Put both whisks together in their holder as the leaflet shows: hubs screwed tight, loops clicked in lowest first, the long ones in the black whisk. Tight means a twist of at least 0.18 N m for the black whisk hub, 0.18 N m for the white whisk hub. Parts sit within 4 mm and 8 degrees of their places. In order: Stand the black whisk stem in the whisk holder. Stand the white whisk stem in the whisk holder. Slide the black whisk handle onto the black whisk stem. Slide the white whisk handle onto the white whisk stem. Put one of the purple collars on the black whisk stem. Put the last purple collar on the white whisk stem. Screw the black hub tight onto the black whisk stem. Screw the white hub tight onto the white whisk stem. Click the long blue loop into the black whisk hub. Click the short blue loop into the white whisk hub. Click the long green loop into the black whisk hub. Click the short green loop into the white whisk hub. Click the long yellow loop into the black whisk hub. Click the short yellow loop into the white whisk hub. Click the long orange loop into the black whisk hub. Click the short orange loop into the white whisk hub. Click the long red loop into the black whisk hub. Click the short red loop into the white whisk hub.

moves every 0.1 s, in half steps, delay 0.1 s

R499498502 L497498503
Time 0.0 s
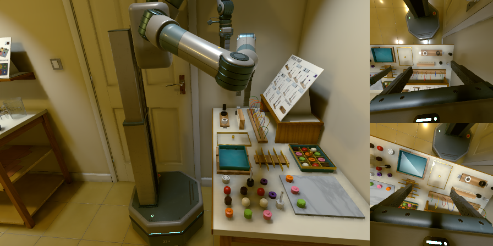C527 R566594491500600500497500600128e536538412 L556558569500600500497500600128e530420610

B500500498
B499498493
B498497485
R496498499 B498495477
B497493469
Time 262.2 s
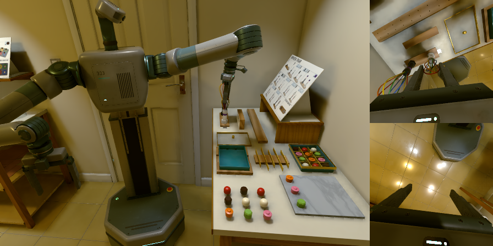C527 R372642401500600500598500519128e290586418 L558618554491600504462500408052e563522473

L498498502
hold
L498500502
L498508502
L498516502
L498522502
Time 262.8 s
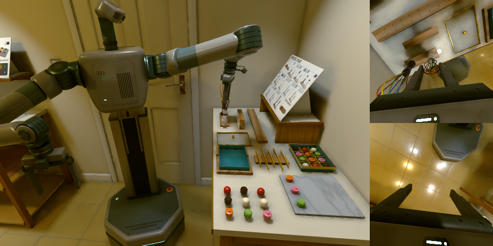C527 R372642401500600500598500519128e290586418 L558619554491600504462500408052e563522473

L498522502
L498520502
hold
L500506500
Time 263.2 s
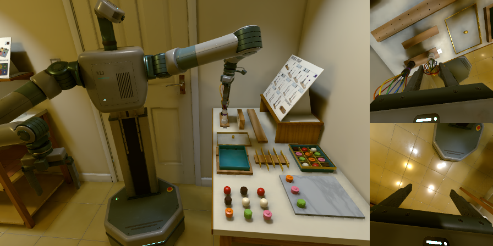C527 R372642401500600500598500519128e290586418 L557621554491600504462501408052e563523474

L500494500
L500486500
L500480500
L498482502
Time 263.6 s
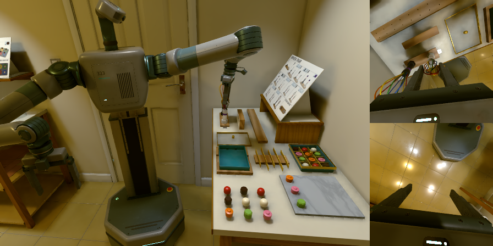C527 R373642401500600500598500519128e290586418 L558620554491600504462500408052e563523473

hold
hold
hold
L498508500
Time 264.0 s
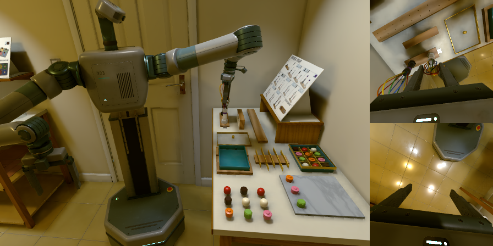C527 R372642401500600500598500519128e290586418 L558618554491600504462500408052e563522473

L498518500
L498518500
L498508502498500500510
hold
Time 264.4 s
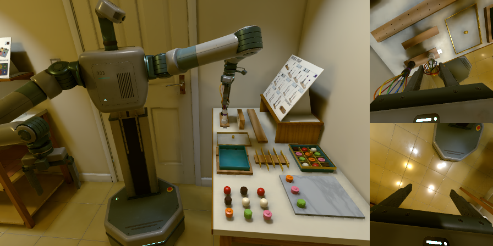C527 R372642401500600500598500519128e290586418 L558621554491600504462501408052e563523473

hold
hold
L498496502
L500476500
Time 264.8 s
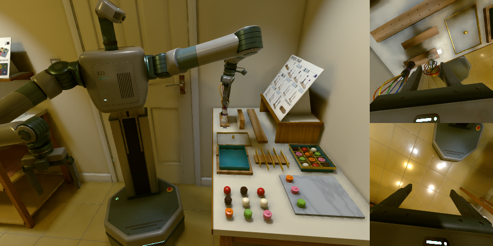C527 R372642401500600500598500519128e290586418 L558621554491600503462500408062e563523474

L502452500
L504418500
L504392498e472460474
L502376500e470454476
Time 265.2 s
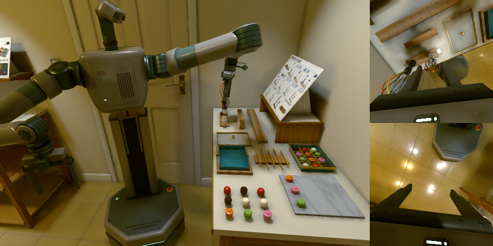C527 R372642401500600500598500519128e290586418 L559612554491600503462500408062e562521472

L500374496
L498396470
L496426436500502502540
L495468401500502502540
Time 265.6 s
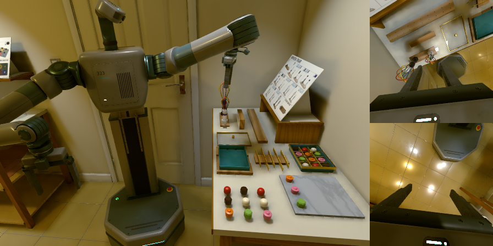C527 R372642401500600500598500519128e290586418 L559592551492600503462500408062e556513468

L494498383500500502540
L492518375500500500530
L492524375
L492526377498500500500e405534399
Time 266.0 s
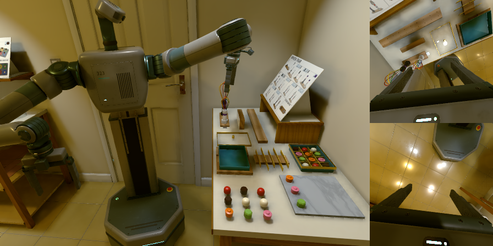C527 R372642400500600500598500519128e290586418 L558591531491600504461501408128e544516450

L492524381e404532409
L495520397e415526428
L495516422
L497510454
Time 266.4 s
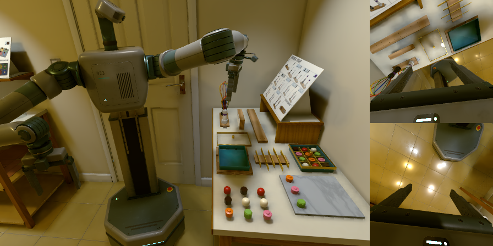C527 R372642401500600500598500519128e290586418 L557596511491600504461500408128e528522434

hold
hold
hold
L500498502
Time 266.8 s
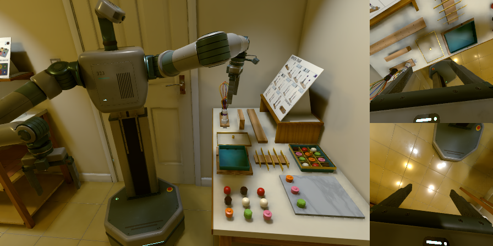C527 R372642401500600500598500519128e290586418 L557597507491600504461500408128e523523431

hold
hold
L500498502
L502498502
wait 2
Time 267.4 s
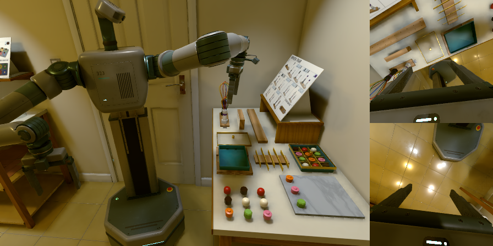C527 R372642401500600500598500519128e290586418 L557597506491600503461500408128e523523431

hold
hold
hold
hold
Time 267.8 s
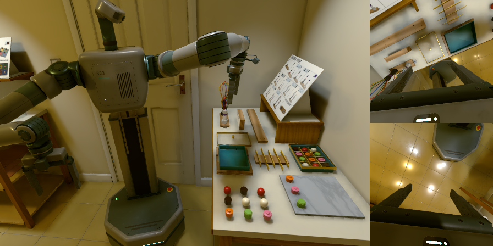C527 R372642401500600500598500519128e290586418 L557597506491600503461500408128e523523431

hold
hold
hold
hold
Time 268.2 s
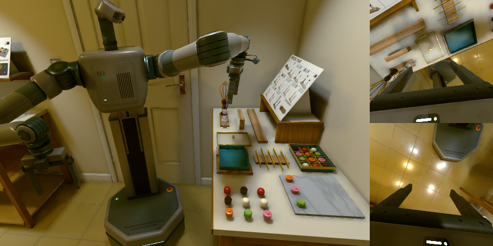C527 R372642401500600500598500519128e290586418 L557597506491600503461500408128e523523431

done
